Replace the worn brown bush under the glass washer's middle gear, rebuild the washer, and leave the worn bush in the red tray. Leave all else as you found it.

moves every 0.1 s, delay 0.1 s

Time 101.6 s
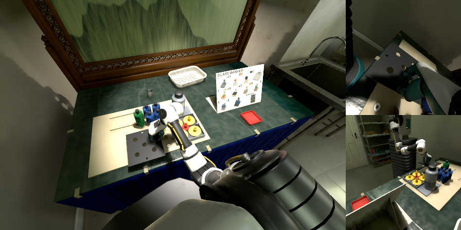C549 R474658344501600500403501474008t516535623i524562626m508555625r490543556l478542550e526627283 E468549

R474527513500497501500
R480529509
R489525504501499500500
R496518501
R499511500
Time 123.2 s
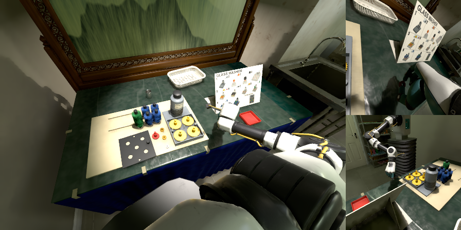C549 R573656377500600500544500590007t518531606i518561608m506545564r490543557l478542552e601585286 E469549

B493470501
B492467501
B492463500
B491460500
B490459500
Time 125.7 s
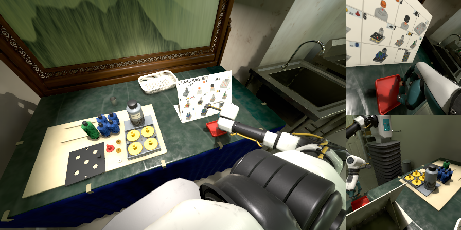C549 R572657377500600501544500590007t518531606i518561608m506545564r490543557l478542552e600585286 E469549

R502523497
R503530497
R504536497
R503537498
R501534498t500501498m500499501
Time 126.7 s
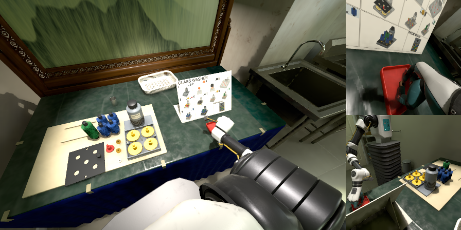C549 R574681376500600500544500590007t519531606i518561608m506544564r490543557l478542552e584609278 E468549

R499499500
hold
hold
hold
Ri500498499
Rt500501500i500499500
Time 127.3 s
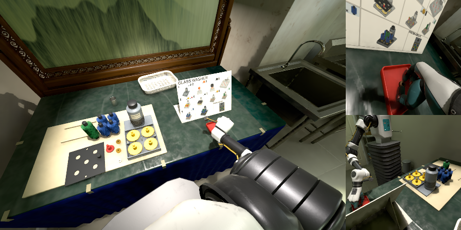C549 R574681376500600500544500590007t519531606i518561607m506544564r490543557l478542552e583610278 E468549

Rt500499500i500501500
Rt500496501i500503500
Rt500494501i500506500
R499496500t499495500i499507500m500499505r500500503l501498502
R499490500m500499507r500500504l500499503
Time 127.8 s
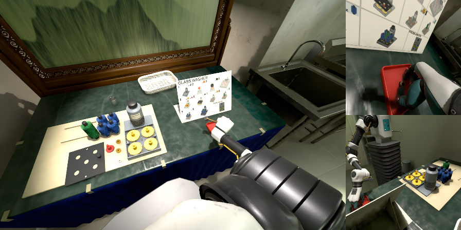C549 R574681376500600500544500590013t519526607i518566608m506544564r490543557l478542552e583610278 E468549

R498482499m500499507r500499504l501498505
R493473497500497500500t499500500m500500505r500500503l500499504
R485468494500493499500m500501504r500497504l501499504
R475472490500487499500r500498504
R468480487500483500500
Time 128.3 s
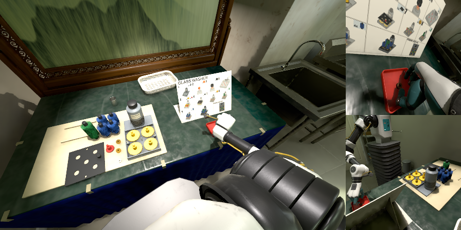C549 R571671375500600500539499592016t517525607i517569608m506543573r490541564l479539558e589604278 E468549

R465487486499481500500r500500502l500500501
R463490486499480500500
R463491485499480500500
R462491485500479501500
R463491485500480501500
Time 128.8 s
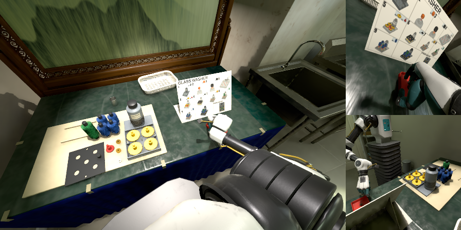C549 R554666368501600500508500600017t517525607i517569608m506544574r490540566l479539559e593601275 E468549

R463491486500480501500
R463491486500480500500
R462491486500480500500
R463492485500480500500
R463491486500480500500
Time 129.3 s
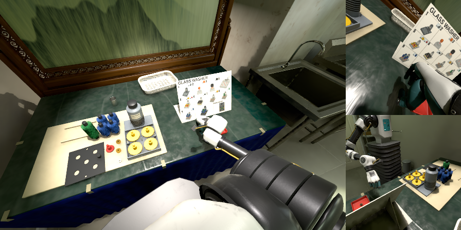C549 R537662361500600500475500597017t517525607i517569608m506544574r490540566l479539559e590605272 E468549

R463491486500480500500
R463491486499480500500
R463491485499480501500
R462491485500479501500
R462491485500479500500
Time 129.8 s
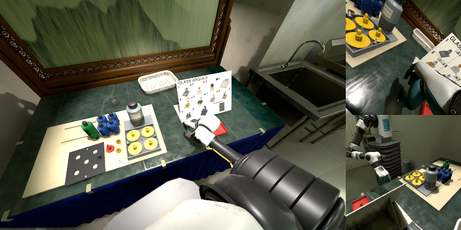C549 R522659355500600500447500585017t517525607i517569608m506544574r490540566l479539559e581613270 E468549

R463491486500480500500
R463491486500480500500
R463491486500480500500
R464492486500481500500
R468492487499483500500
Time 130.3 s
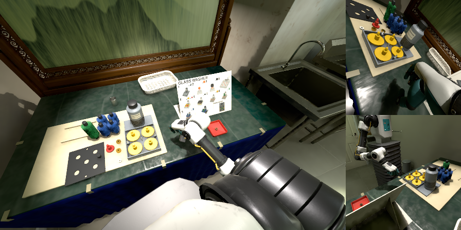C549 R502655348500600501420500560017t517525607i517569608m506544574r490540566l479539559e566623269 E468549

R475494490499486500500
R482495493500490500500
R490497496500495500500
hold
hold
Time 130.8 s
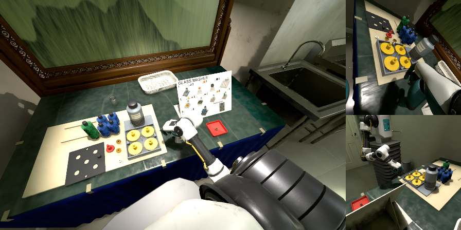C549 R493653344500600500411500545017t517525607i517569608m506544574r490540566l479539559e553628269 E468549

hold
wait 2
B501503500
B502510500
B505522500
B508534500
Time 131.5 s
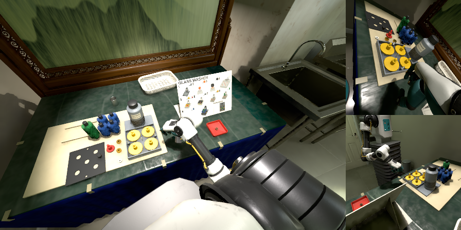C549 R493653344500600500411500545017t517525607i517569608m506544574r490540566l479539559e551628269 E468549

B511545499
B513553499
B515559499
B516563499
B516565499
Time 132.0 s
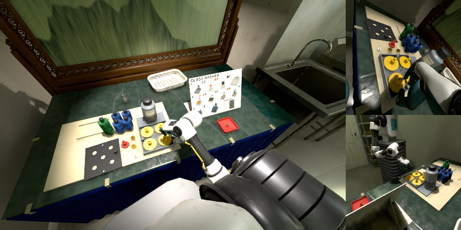C549 R493653344500600500411500545017t517525607i517569608m506544574r490540566l479539559e551628269 E468549

B515566499
B514562500
B514557500
B513550499
B510541499
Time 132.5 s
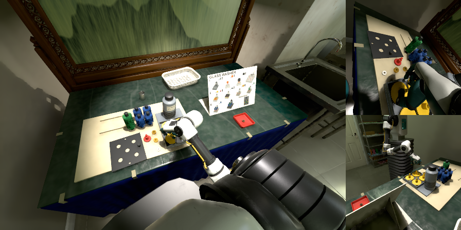C549 R494653344500600500411500545017t517525607i517569608m506544574r490540566l479539559e554628270 E469549

B507530500
B504519500
B502508500
hold
hold
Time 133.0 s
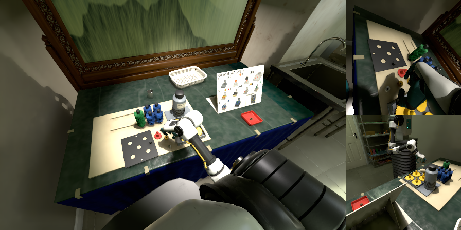C549 R494653344500600500411500545017t517525607i517569608m506544574r490540566l479539559e555628270 E469549

hold
hold
hold
hold
hold
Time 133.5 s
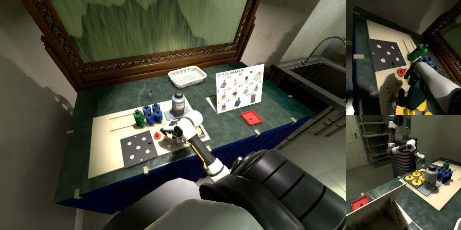C549 R493653344500600500411500545017t517525607i517569608m506544574r490540566l479539559e552628269 E468549

hold
R499505499
R498512499
R498523498
R498531497
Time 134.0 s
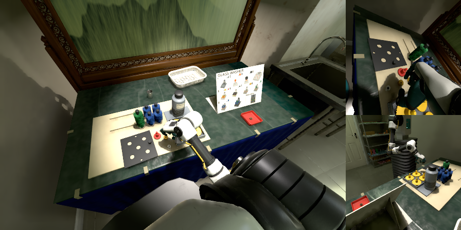C549 R493655344500600500411500545017t517525607i517569608m506544574r490540566l479539559e552628268 E468549

R498536497
R498536497
R498529498
R498520498500499500500
R499509499
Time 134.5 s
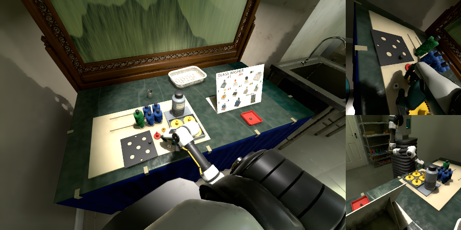C549 R493671343500600500411500545017t517525607i517569608m506544574r490540566l479539559e549629263 E468549

hold
hold
hold
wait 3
R498498501
hold
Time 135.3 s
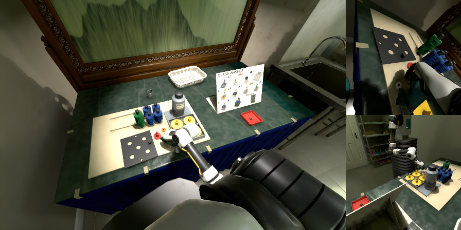C549 R493674343500600500410500544017t517525607i517569608m506544574r490540566l479539559e548629263 E468549

hold
hold
R499504499
R499509498
R499513498
R499513499
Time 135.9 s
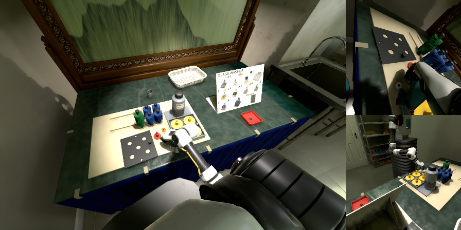C549 R492675343500600500410500544017t517525607i517569608m506544574r490540566l479539559e548629263 E468549

R499512499
R499511499
R499507499
hold
hold
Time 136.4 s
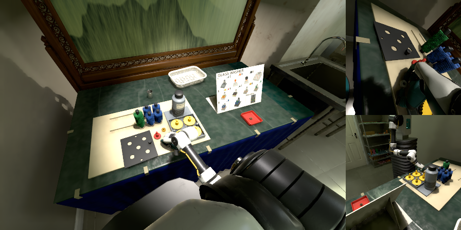C549 R492681343500600500410500544017t517525606i517569607m506544574r490540566l479539559e546630262 E468549

Rt500505500i500496501
hold
R500500500
Rt501502500i501495500
Ri501495500
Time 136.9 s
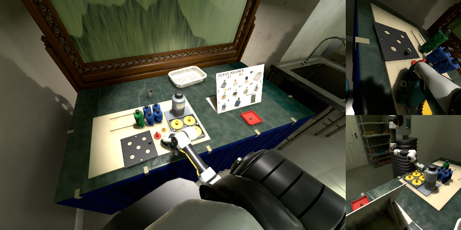C549 R492681343500600500410500544011t517529606i517566608m506544574r490540566l479539559e547630262 E468549

Rt500501500i500495500
Rt500502500i500495500
Rt500500499i500499499
Rt501503498i501496498m500500498r500500498l500500498
Rt501507496i502493496m500500497r500500497l501500497
Ri501493497m500500497
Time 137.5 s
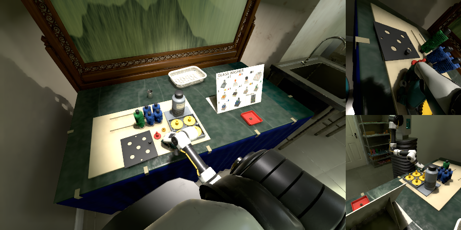C549 R492681343500600500410500544008t518530606i518562607m506544574r490540566l478539559e547630262 E468549

Rt500506498i501493498m500500497r500500497l501501497
Rt500507498m500500497r500500497
Ri501492497m500500497l500500498
Rt500508497i501491497m500500497r500500497l500500498
Rt501508497m500500497l500500498
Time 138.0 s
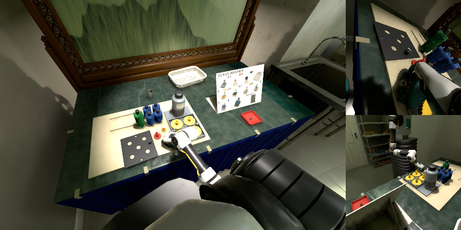C549 R492681343500600500410500544006t517532606i518562607m506544569r490540561l479540555e547630262 E468549

R499497499
R500493499m500500497r500501498l500501498
R499483500t501507497i502493497m500500497
R499471500t501504498i501495498r500501498
R502464504501504500500i501496498m500501499r499501499l500501499
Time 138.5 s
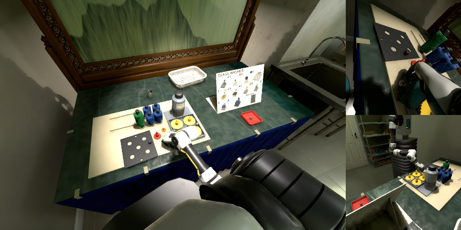C549 R493679343500600500410500544006t518532606i518561608m506544564r490541558l478541552e547630262 E468549

R507463509500510500500t500503498m500501500r499502499l500501500
R514467517500516500500m500500501
R519473522500520500500r500501500
R523479526500521500500
R524483528500521500500
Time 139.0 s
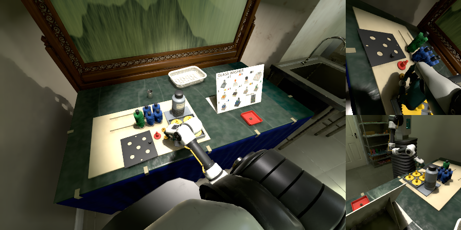C549 R497663348500600500420500560006t518532606i518561608m506544564r490542557l478542552e553628266 E468549

R525487529500521500500
R525492529500521500500
R526496529500521499500
R526498530500520499500
R525501529501519499500
